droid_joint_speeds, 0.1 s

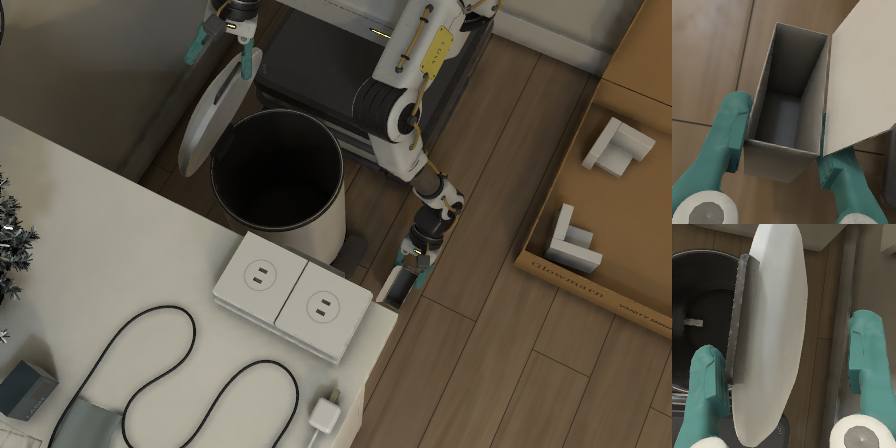R joints -20 -14 6 137 145 -33 26, 393 -85 607, 56 -10 -82, 33 -88 33, 72. L joints -6 103 -22 91 -13 -56 -152, 415 282 107, 64 -2 -77, -3 -100 0, 37. Torso joints 186. Camera 849 380 1546, -30 -18 -93, -46 89 -2

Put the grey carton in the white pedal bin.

[0.00, 0.00, 0.00, 0.00, 0.00, 0.00, 0.00, 0.00, -0.22, -0.73, -0.14, 0.90, -0.18, -0.17, 0.13, 0.35, 0.000]
